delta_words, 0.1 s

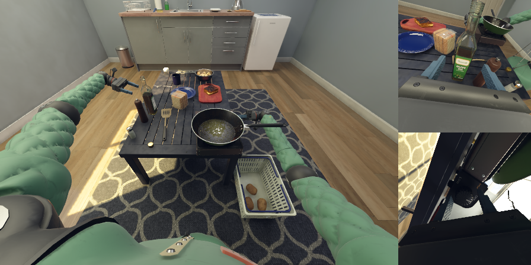R 256 609 750, -100 0 -4, 3 -71 -71, 57. L -457 462 878, 94 33 -12, -13 0 -99, 86. Camera 655, 0 71 70, 100 0 0

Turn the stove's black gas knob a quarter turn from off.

R left 7 near 1 L right 0
